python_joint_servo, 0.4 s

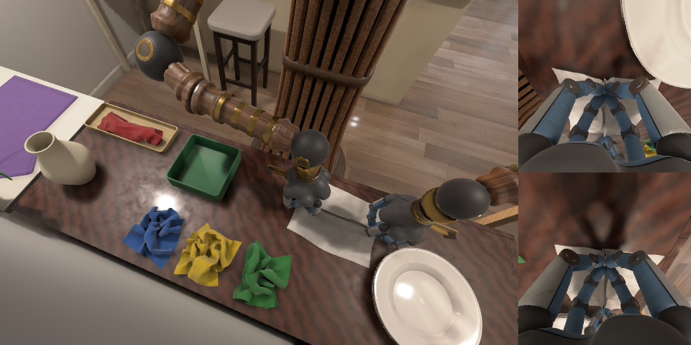R joints 26 54 -103 103 53 -78 -52, 507 91 32, 0 16 -99, -70 71 11, 6, tips 0 -14 175, 13 1 175, 0 11 175, -11 0 175. L joints 66 80 -128 113 69 -53 -82, 511 308 31, 0 -16 -99, 72 69 -11, 5, tips 0 13 175, 13 -2 175, 0 -12 174, -11 0 174. Torso joints 452. Base. Camera 818 41 745, -44 -15 -88, -36 93 2
right.servo_j([0.449, 0.938, -1.802, 1.796, 0.924, -1.364, -0.904])
right.gripper.move(0.006)
right.move_thumb(0.000, -0.014, 0.175)
right.move_index(0.013, 0.001, 0.175)
right.move_middle(0.000, 0.011, 0.175)
right.move_ring(-0.011, 0.000, 0.175)
left.servo_j([1.158, 1.402, -2.229, 1.977, 1.207, -0.926, -1.428])
left.gripper.move(0.005)
left.move_thumb(0.000, 0.013, 0.175)
left.move_index(0.013, -0.002, 0.175)
left.move_middle(0.000, -0.012, 0.174)
left.move_ring(-0.011, 0.000, 0.174)
torso.move(0.452)
base.move(0.000, 0.000, 0.000)

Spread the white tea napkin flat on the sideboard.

right.servo_j([0.449, 0.954, -1.781, 1.827, 0.942, -1.394, -0.893])
right.gripper.move(0.007)
right.move_thumb(0.000, -0.016, 0.176)
right.move_index(0.013, 0.000, 0.175)
right.move_middle(0.000, 0.012, 0.175)
right.move_ring(-0.013, 0.000, 0.175)
left.servo_j([1.165, 1.428, -2.207, 2.008, 1.229, -0.944, -1.423])
left.gripper.move(0.009)
left.move_thumb(0.000, 0.014, 0.177)
left.move_index(0.014, 0.000, 0.176)
left.move_middle(0.000, -0.014, 0.176)
left.move_ring(-0.014, 0.000, 0.176)
